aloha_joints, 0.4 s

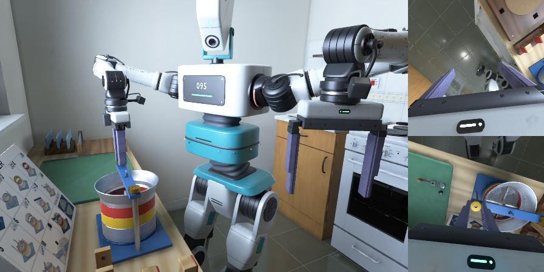R joints 109 39 -106 116 -78 80 -93, 389 -141 205, -1 0 -100, 23 97 0, 29. L joints 42 117 -37 122 112 -87 54, 270 470 274, 0 0 -100, 64 -77 0, 128. Torso joints 367. Base. Camera 750 609 484, -69 -68 -24, -70 71 1
[0.741, 2.047, -0.637, 2.121, 1.947, -1.520, 0.934, 1.00, 1.909, 0.675, -1.853, 2.028, -1.358, 1.403, -1.616, 0.23, 0.367, 0.000, 0.000, 0.000]

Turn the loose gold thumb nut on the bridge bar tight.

[0.741, 2.047, -0.638, 2.121, 1.947, -1.519, 0.934, 1.00, 1.959, 0.665, -1.910, 2.034, -1.337, 1.360, -0.725, 0.18, 0.367, 0.000, 0.000, 0.000]
